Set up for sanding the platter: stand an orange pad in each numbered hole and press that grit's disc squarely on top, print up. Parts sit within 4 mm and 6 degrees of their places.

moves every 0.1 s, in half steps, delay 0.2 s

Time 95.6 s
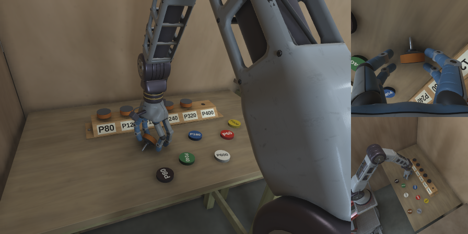C530 R491611403495600493421500561066t519459646i518540647m482540646r482459647e518475350

R505500507477498519500
R502500503486500512500
R501502502492500506500
R500500500497500502500
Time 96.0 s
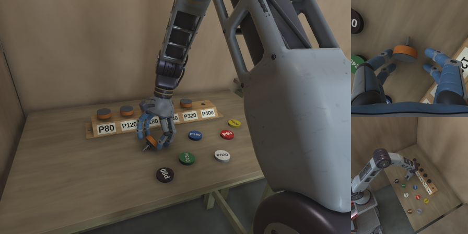C530 R492611404482596477421500561066t519459646i518541647m482540646r482459647e523480357

hold
hold
hold
R508500497500512500500t500502500i500498500m500498500r500502500
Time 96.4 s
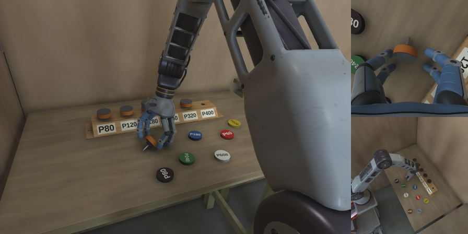C530 R492611404481595475421500561066t519459646i518541647m482540646r482459647e523480358

R514500495500524500500t500505500i500495500m500495500r500505500
R517498493500532500500t500509500i500491500m500491500r500509500
R513498494500530500500t500510500i500489500m500489500r500511500
R509498496500520500500t500503500i500496499m500496500r500504499
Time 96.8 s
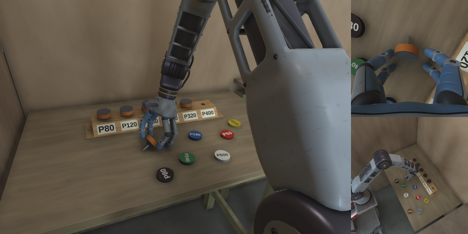C530 R494611403478595478430500571057t519464646i518536647m482536646r482463647e525479357

R504500499t500509498i500487497m500487497r500513497
Rt500515496i500478494m500479494r500521494
R500498500t500520495i500473492m500475492r500525492
R500480500t500518495i500475493m500484495r500516495
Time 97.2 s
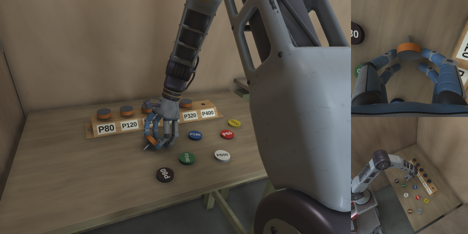C530 R495610403476595480437500577044t519469646i518529646m482517643r482482643e526477356

R502458503502500499500t500518496i500476494m500494499r500506499
R513428518508496494500t500513497i500482496m500505503r500495503
R528412539516494491500t500510498i500486497m500510504r500490504
R544416559525490487500t500508499i500489498m500512504r500488504
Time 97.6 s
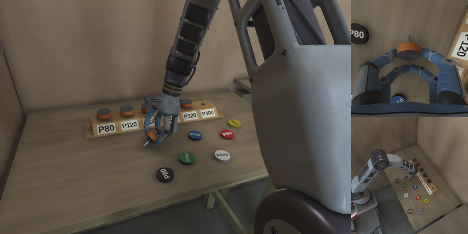C530 R496603404478596482436499577044t519470646i518530647m482508641r482491641e527473352

R553434575530490484500t500506499i500491498m500510503r500490503
R558454582532488480500t500505499i500493499m500508502r500492502
R561468586534486476500t500505499i500494499m500506501r500494501
R564482590536486475500t500504499i500495499m500505501r500495501
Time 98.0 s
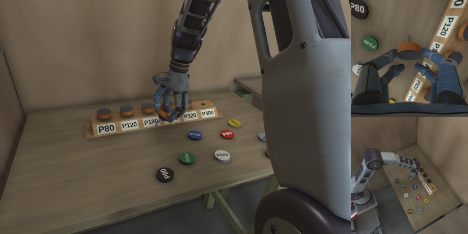C530 R507588419488599500430492571045t519469647i518530647m482521645r482479645e531467346

R562488591535486473500t500505499i500493499m500501501r500499501
R561494589535486473500t500507499i500490498m500497500r500503500
R561496589534486471500t500509498i500487498m500494499r500506499
R563496588534486471500
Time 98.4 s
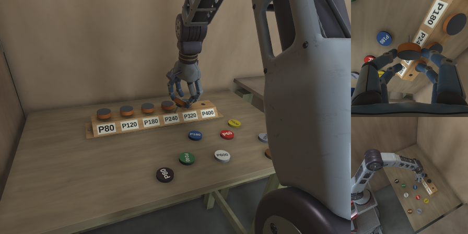C530 R520585438505597523422489561046t519469647i518531647m482524646r482476646e533468347

R560498585531488471500t500507498i500490498m500499499r500501499
R558502582531488471500t500506499i500492499m500503501r500497501
R553506578528490470500t500505499i500494499m500505501r500495501
R547510570525492473500t500504499m500505501r500495501
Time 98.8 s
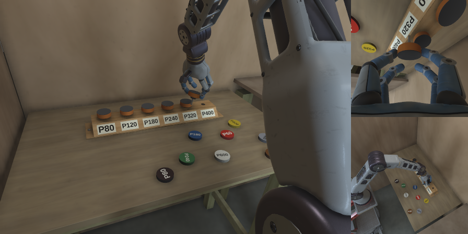C530 R533584456520587544415493552045t519470647i518531647m482520645r482479645e534472352

R540514560521492478500i500495499m500504501
R527520537514496485500m500502500
R510522515t500506499i500491498m500498500r500502500
R500516503t500508499i500488498m500495499r500505499
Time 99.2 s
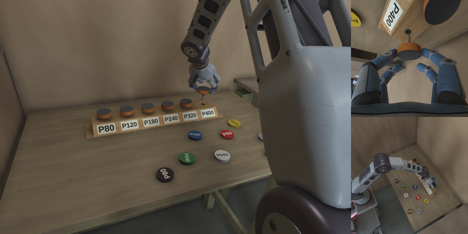C530 R541587468530576557412500547046t519469647i518531647m482525646r482475646e534478359

Rt500508498i500487497m500494498r500506498
Ri500489497m500496499r500503499
Rt500506499i500491498m500501500r500499500
R500502500t500505499i500493498m500504501r500496501
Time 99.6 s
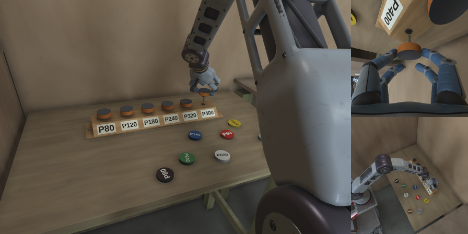C530 R541588468530576557412500547045t519470647i518531647m482520645r482480645e534479360

Rt500504499i500494499m500505501r500496501
Rr500496501
Rt500506499i500492499m500500501r500500501
Rt500508498i500488498m500495499r500504499
R499502498497500500500t500509498i500487497m500494498r500506498
R499504498496498501500i500488498m500496499r500504499
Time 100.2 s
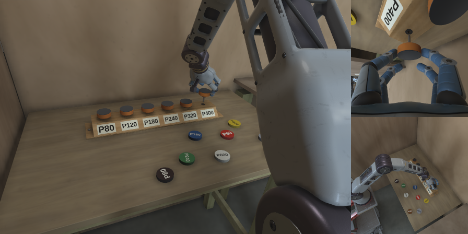C530 R541589468530576557412500547046t519470647i518531647m482524646r482476646e534480360

R497508500t500507499i500490498m500501500r500499500
R500512500t500505499i500492498m500503501r500497501
R500514500i500493499m500505501r500495501
R502512499t500504499i500494499
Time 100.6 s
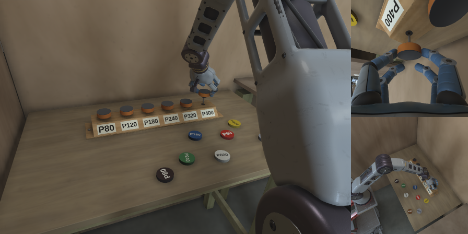C530 R541590468530577556411501546045t519470647i518531647m482520645r482480645e534480360

R500510500
R500508500t500506499i500491498m500499500r500501500
R500506500t500508498i500489497m500496499r500504499
Rt500509498i500488497m500495499r500505499
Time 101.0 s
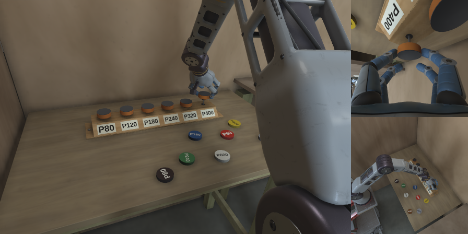C530 R541592468530577556411501546046t519469647i518531647m482524645r482476646e534481361

Ri500489498
Rt500508499i500490498m500499500r500501500
Rt500506499i500491499m500502501r500498501
Rt500505499i500493499m500504501r500496501
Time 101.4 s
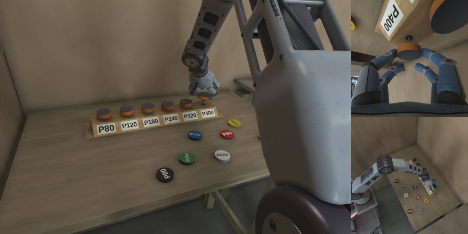C530 R541593468530577556411501546045t519470647i518531647m482521645r482479645e534482361

R500502500t500504499i500494499m500505501r500495501
R500508500i500495499m500504501r500496501
R500516500t500503499r500497500
R500520500t500505499i500492499m500499500r500501500
R500520500t500507499i500490498m500497499r500503499
R498516501t500508498i500488497m500495498r500506498
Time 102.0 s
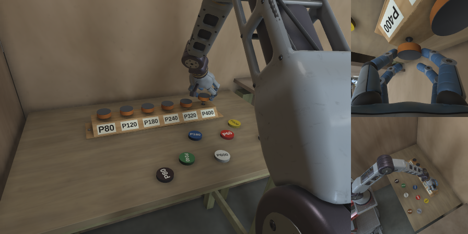C530 R541595468530577556411501546046t519469647i518531647m482525646r482475646e533483363

R498512501i500489498m500496499r500504499
R500506500i500490498m500499500r500501500
R500504500t500506499i500491499m500501501r500498501
Rt500505499i500492499m500503501r500497501
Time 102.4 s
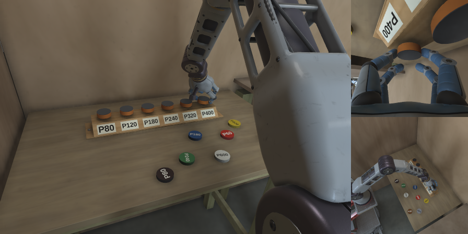C530 R541598468530577556411501546045t519470647i518531647m482520645r482479645e533484364

Ri500493499r500497501
Rt500504500i500494499m500503501r500497501
Rt500504499
Rt500503499i500495499m500501500r500499500
Rt500501500i500498500m500499500r500501500
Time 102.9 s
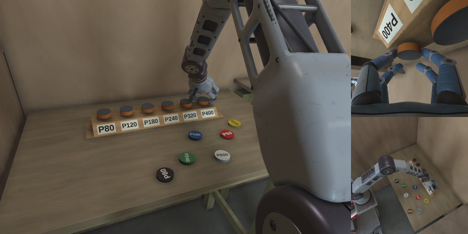C530 R541598468530577556411501546047t519469647i518531647m482524646r482476646e533484364

R500502500t500501500i500501500
Rt500499500m500500499r500500499
Ri500501500m500501500r500499500
Rt500499500i500501500m500502500r500498500
R500498500t500497500i500503500m500504500r500496500
R500496500t500494500i500506500m500509501r500491501
R500492500t500491500i500508500m500514501r500486501
R502480499500502500500m500513501r500487501
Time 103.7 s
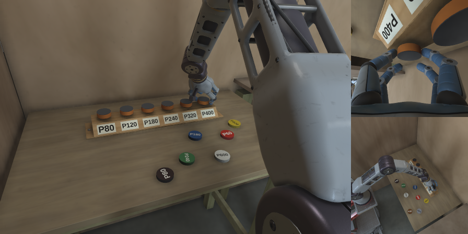C530 R541598468530577556411501546052t519466647i518534647m482526646r482473646e533484364

R508470494500506503500i500504499m500509500
R535472470498526521500t500499500
R567484445495548541500
R585492433494560551500
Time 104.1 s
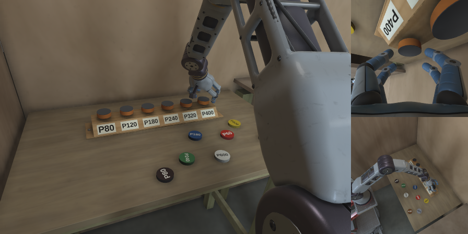C530 R542594467530578555413499549066t519458647i518541647m482540647r482460647e535481361

R583498431492564550500
R585498430489566547500
R587500429487570544500
R588502427485574540500
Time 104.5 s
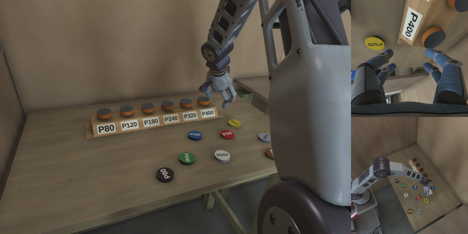C530 R558593453522589540445477580067t519458647i518541646m482541647r482459647e547474355

R590506426483578539500
R592514425481578536500
R590524426478578531500
R583534431477574523500
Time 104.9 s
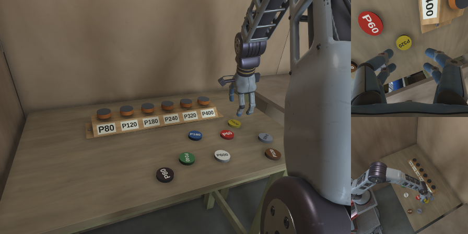C530 R576594437512597522500478598067t519458647i518541646m482541647r482459647e559471352

R575544440478566518500
R555550456484548512500
R534552476489530508500
R515538490
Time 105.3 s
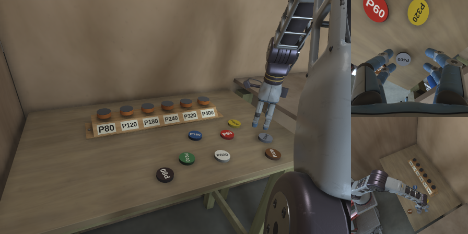C530 R592601423502600504549496587067t519458647i518541646m482541647r482459647e570476354

R505520497497504500500
R499506498
hold
hold
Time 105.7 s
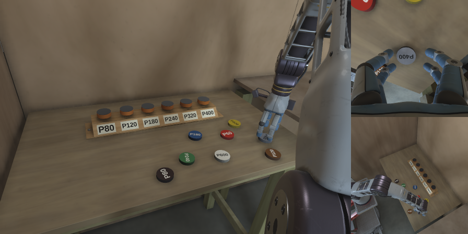C530 R595608421500600500557500582067t519458647i518541646m482541647r482459647e572479356

hold
R497514492t500504500i500496500m500497500r500503500
R495528486t500507500i500493500m500493500r500507500
R496530488t500510500i500490500m500490500r500510500
R499520496t500511500i500489500m500488500r500511500
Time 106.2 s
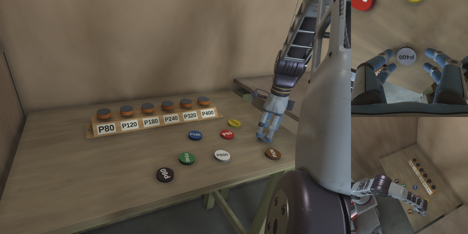C530 R595610420500600500557500582063t519460647i518540646m482540647r482460647e573480357

R500510500t500511500i500488500m500488500r500512500
Rt500501500i500496500m500496500r500504500
Rt500507498i500491498m500490497r500513497
Rt500516495i500479493m500478493r500524492
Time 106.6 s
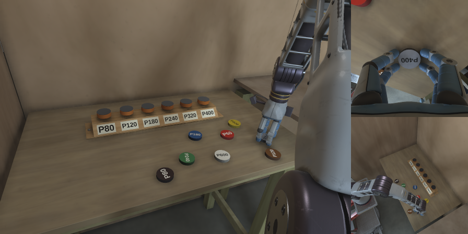C530 R595613419500600500557500582038t519474647i518527646m482527647r482471647e573481357

Rt500524491i500469487m500468487r500534486
R500498500t500522491i500470487m500469486
R500480500t499521492m500470487
R497456502500496500500i500471488
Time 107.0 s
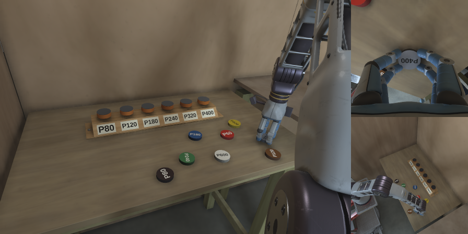C530 R595613419500600500557500582030t519477646i518523645m482523645r482477645e573481358

R483424514500476500500
R466408529500454500500m500471488
R448412544501432502500
R437434552500416500500
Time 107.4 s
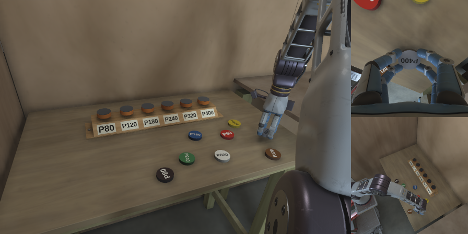C530 R592602421500600500548500588030t520477646i518523645m482523645r482477645e569475353

R431458559500408500500
R430472560500404500500
R428486561500404500500
R427492559500402500500
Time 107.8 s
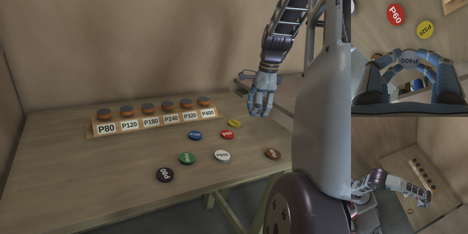C530 R578589433500600500483500598030t520477646i518523645m482523645r482477645e562475355

R428496561501402502500
R430500560501404502500
R430500560500404500500
R428500561500404500500
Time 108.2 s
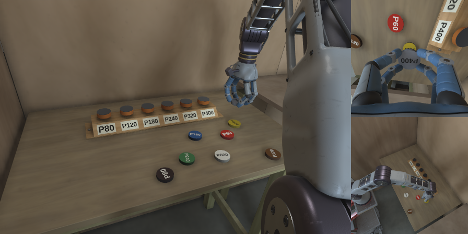C530 R565588444500600500430500571030t520477646i518523645m482523645r482477645e555481362

R428502561500404500500
R430506560501404502500
R433510557501408502500
R439516553501416502500
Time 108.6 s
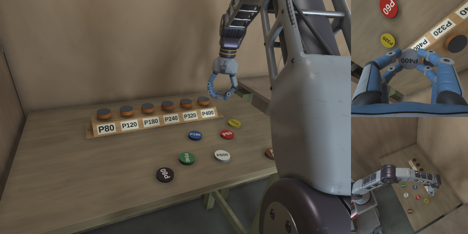C530 R549589458500600500400500503030t520477646i518523645m482523645r482477645e547491370

R460520533502444499500
R483522514502474499500i501471488m501471488r501529488
R497514502
R498508501i501471488m501471488r501529488
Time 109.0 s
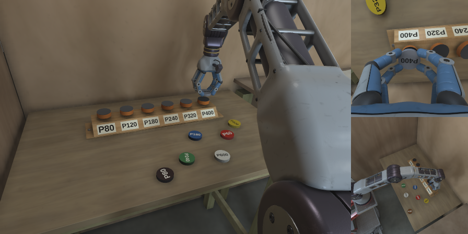C530 R540592465501600500407500463030t520477646i518523645m482523645r482477645e543500375

R500502500i501471488m501471488r501529488
Ri501471488m501471488r501529488
Ri501471488m501471488r501529488
Ri501471488m501471488r502529488
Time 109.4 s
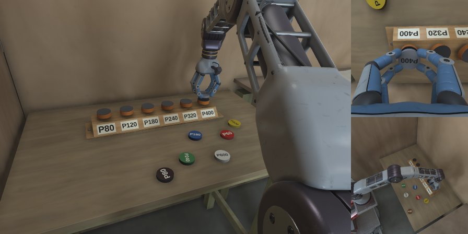C530 R540593465500600500407500462030t520477646i518523645m482523645r482477645e543500375

Ri502471488m502471488r502529488
Ri502471488m502471488r502529488
R500502500500498500500i502471488m502471488r502529488
R500508500500490500500i502471488m502471488r502529488
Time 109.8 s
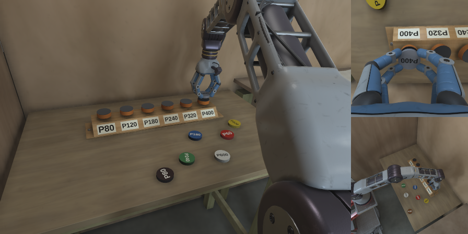C530 R540593465500600500407500462030t520477646i518523645m482523645r482477645e543500375

R502514499500482500500i502471488m502471488r502529488
R502516499500486500500i502471488m502471488r502529488
R502514499i502471488m502471488r502529488
R500514500i502471488m502471488r502529488
